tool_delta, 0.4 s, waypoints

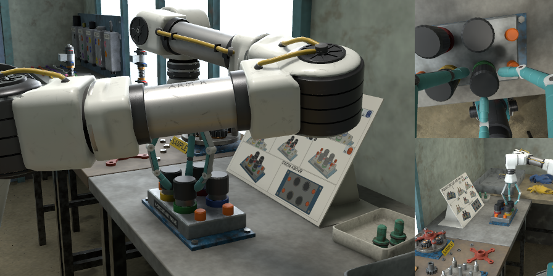R -44 336 955, 0 100 0, -18 0 -98, 51, tips 0 -32 199, 28 16 199, -28 16 199. Camera 433, 0 25 97, 100 0 0

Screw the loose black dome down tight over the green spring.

R500500500500501408501t500500500i500499500m500499500
